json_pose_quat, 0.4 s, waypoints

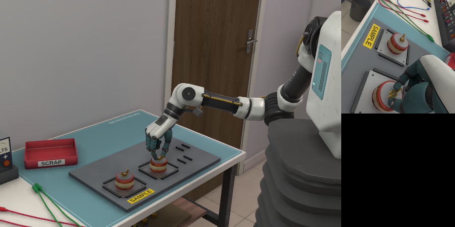R 443 -329 72, -1 1 -100, 77 63 0, 6, tips 15 32 125, 16 62 126, 6 44 75, -10 40 66, -21 39 59. Base. Camera 370 887 719, 3 -93 -38, -100 -5 5
{"arm": {"position": [0.443, -0.329, 0.072], "rotation": [0.005, -0.427, -0.904, 0.000], "gripper": 0.006, "thumb": [0.015, 0.032, 0.125], "index": [0.016, 0.062, 0.126], "middle": [0.006, 0.044, 0.075], "ring": [-0.010, 0.040, 0.066], "little": [-0.021, 0.039, 0.059]}, "base": [0.000, 0.000, 0.000]}

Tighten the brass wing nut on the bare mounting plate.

{"arm": {"position": [0.444, -0.329, 0.072], "rotation": [0.002, -0.765, -0.644, 0.003], "gripper": 0.005, "index": [0.016, 0.061, 0.125], "middle": [0.006, 0.043, 0.074], "little": [-0.021, 0.039, 0.060]}}
